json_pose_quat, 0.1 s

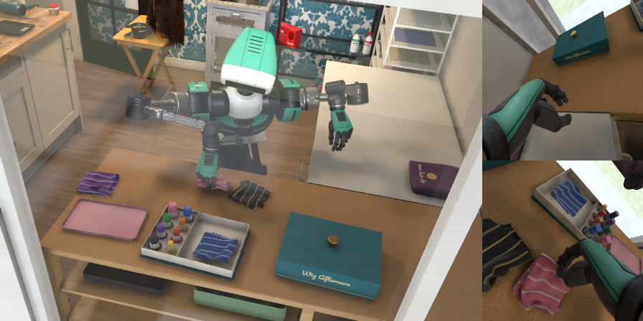R 517 -199 864, -24 10 -96, 90 -36 -26, 0, tips 16 43 122, 23 56 124, 7 56 124, -10 43 56, -22 42 51. L 492 278 990, -1 -1 -100, -100 -7 1, 24, tips 15 -27 124, 24 -66 125, 6 -66 125, -10 -40 66, -22 -39 59. Base. Camera 1880 -451 1993, -78 20 -59, 20 98 7
{"right": {"position": [0.517, -0.199, 0.864], "rotation": [0.111, -0.821, -0.556, 0.072], "gripper": 0.000, "thumb": [0.016, 0.043, 0.122], "index": [0.023, 0.056, 0.124], "middle": [0.007, 0.056, 0.124], "ring": [-0.010, 0.043, 0.056], "little": [-0.022, 0.042, 0.051]}, "left": {"position": [0.492, 0.278, 0.990], "rotation": [0.006, 0.733, -0.680, -0.002], "gripper": 0.024, "thumb": [0.015, -0.027, 0.124], "index": [0.024, -0.066, 0.125], "middle": [0.006, -0.066, 0.125], "ring": [-0.010, -0.040, 0.066], "little": [-0.022, -0.039, 0.059]}, "base": [0.000, 0.000, 0.000]}

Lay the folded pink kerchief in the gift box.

{"right": {"position": [0.541, -0.207, 0.869], "rotation": [0.118, -0.820, -0.555, 0.081], "thumb": [0.017, 0.058, 0.115], "index": [0.022, 0.048, 0.121], "middle": [0.006, 0.047, 0.120], "little": [-0.021, 0.042, 0.052]}, "left": {"position": [0.493, 0.278, 0.990], "rotation": [0.007, 0.734, -0.680, -0.002], "index": [0.024, -0.066, 0.126], "middle": [0.006, -0.067, 0.125], "ring": [-0.010, -0.040, 0.067], "little": [-0.021, -0.039, 0.059]}}
